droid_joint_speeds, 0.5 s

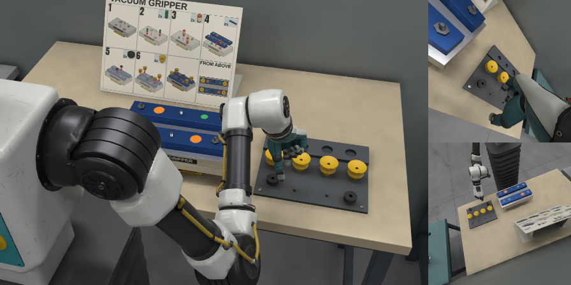R joints 7 25 113 9 -97 5, 408 -388 111, -25 -23 -94, 97 -12 -23, 33, tips 15 14 124, 15 80 126, 6 43 74, -10 40 66, -22 39 59. Torso joints 434. Base. Camera -412 -423 938, 71 18 -68, 23 -97 -1

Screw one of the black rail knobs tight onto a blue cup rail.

[0.14, 0.26, -0.47, 0.68, 0.17, -0.63, 0.69, 0.000, 0.001, -0.001, 0.000, 0.000, 0.000, 0.000, 0.000, 0.000, 0.000, 0.000, 0.000, 0.000, 0.000, 0.000, 0.000, 0.000, 0.000, 0.000]
